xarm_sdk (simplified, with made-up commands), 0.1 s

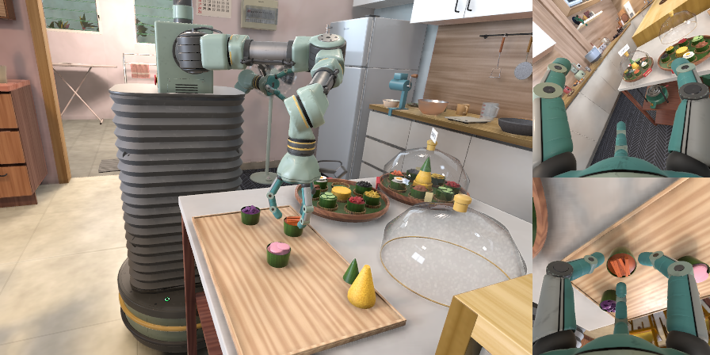R 220 -604 774, 0 0 -100, -84 -54 0, 56, tips 0 -36 147, 31 18 147, -32 18 147. L 434 26 998, 52 -85 -7, -85 -51 -12, 142, tips 0 82 147, 71 -41 147, -71 -41 147. Base. Camera -57 -1217 1110, 29 89 -35, 95 -30 5
right.set_servo_cartesian([219.8, -603.7, 774.5, 179.8, 0.0, -57.5])
right.set_gripper_position(337)
right.move_thumb(0.0, -36.0, 147.0)
right.move_index(31.2, 18.0, 146.8)
right.move_middle(-31.6, 18.2, 147.0)
left.set_servo_cartesian([434.0, 26.2, 998.0, -122.1, -82.2, -116.4])
left.set_gripper_position(850)
left.move_thumb(0.0, 82.0, 146.6)
left.move_index(71.1, -41.0, 146.5)
left.move_middle(-71.1, -41.1, 146.5)
base.move(0.0, 0.0, 0.0)

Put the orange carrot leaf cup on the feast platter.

right.set_servo_cartesian([219.8, -604.2, 758.8, 179.8, -0.1, -57.5])
right.set_gripper_position(303)
right.move_thumb(0.0, -31.0, 147.0)
right.move_index(27.2, 16.0, 146.8)
right.move_middle(-27.6, 15.2, 147.0)
left.set_servo_cartesian([434.1, 26.2, 998.0, -121.6, -82.2, -117.0])
base.move(0.1, 0.0, 0.0)
